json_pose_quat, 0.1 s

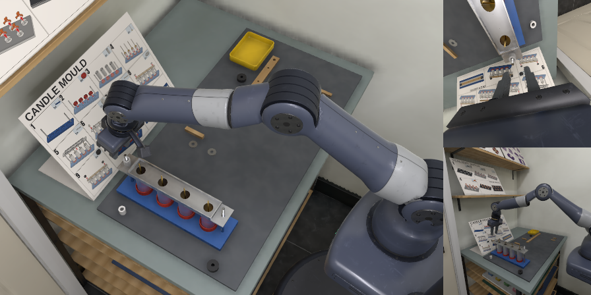R 692 270 184, 26 2 -97, -7 100 0, 32. Base. Camera 102 642 1166, 34 -44 -83, -79 -62 1
{"arm": {"position": [0.692, 0.270, 0.184], "rotation": [0.131, -0.035, 0.991, 0.003], "gripper": 0.032}, "base": [0.000, 0.000, 0.000]}

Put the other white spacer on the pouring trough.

{"arm": {"position": [0.704, 0.291, 0.184], "rotation": [0.130, 0.036, 0.991, -0.006], "gripper": 0.033}}
